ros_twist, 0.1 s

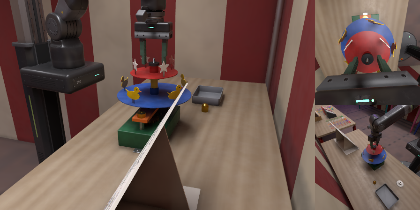R 586 -162 240, 0 0 -100, -99 -16 0, 56. Base. Camera 959 -911 426, -40 83 -38, 90 43 -1

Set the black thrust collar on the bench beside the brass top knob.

twist: {linear: {x: -0.001, y: 0.000, z: 0.000}, angular: {x: -0.04, y: -0.07, z: 0.00}}
gripper: {position: 0.016}
cmd_vel: {linear: {x: 0.000, y: 0.000}, angular: {z: 0.00}}
